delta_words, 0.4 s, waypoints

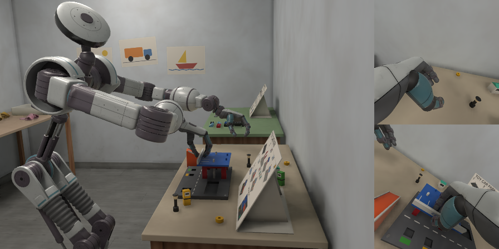R 47 487 1719, 13 99 -4, 98 -14 -17, 19, tips 22 39 153, 30 77 154, 6 78 155. L 278 465 2013, 17 77 -61, -97 1 -26, 47, tips 21 -24 153, 30 -92 154, 6 -92 154. Base. Camera 601, -1 20 98, 100 4 0

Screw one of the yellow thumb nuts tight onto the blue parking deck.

R left 1 up 24 near 5 tipaway 1 cw 1 open 11t500493500i500507500m500506499 L right 75 down 26 near 65 tipaway 13 ccw 9 tipleft 4 open 1t500500500i501500500m500500500 B500500500
